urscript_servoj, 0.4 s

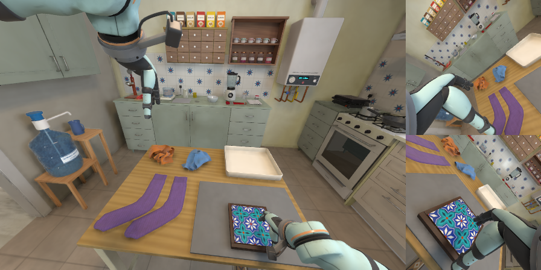R joints 6 58 -17 145 58 -107 93, 355 -264 106, 0 -1 -100, 99 -12 0, 81, tips 12 -10 103, 18 89 104, 3 89 105. L joints 141 55 -87 93 135 -104 100, 463 68 527, 0 0 -100, -100 0 0, 81, tips 13 10 103, 18 -89 104, 3 -90 105. Torso joints 267. Base. Camera 149 -4 621, 87 -13 -48, -13 -99 2
servoj([0.0976, 1.0158, -0.3050, 2.5328, 1.0175, -1.8632, 1.6272]) # right
rq_move(0) # right
set_thumb([0.012, -0.010, 0.103]) # right
set_index([0.018, 0.089, 0.104]) # right
set_middle([0.003, 0.089, 0.105]) # right
servoj([2.4577, 0.9596, -1.5232, 1.6269, 2.3568, -1.8209, 1.7535]) # left
rq_move(0) # left
set_thumb([0.013, 0.010, 0.103]) # left
set_index([0.018, -0.089, 0.104]) # left
set_middle([0.003, -0.090, 0.105]) # left
set_torso([0.267])
set_base([0.000, 0.000, 0.0000])

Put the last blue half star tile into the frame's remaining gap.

servoj([0.0476, 1.0806, -0.1975, 2.5275, 1.0793, -1.8391, 1.6405]) # right
set_thumb([0.012, -0.011, 0.104]) # right
set_index([0.018, 0.089, 0.105]) # right
set_base([0.000, 0.000, 0.0002])
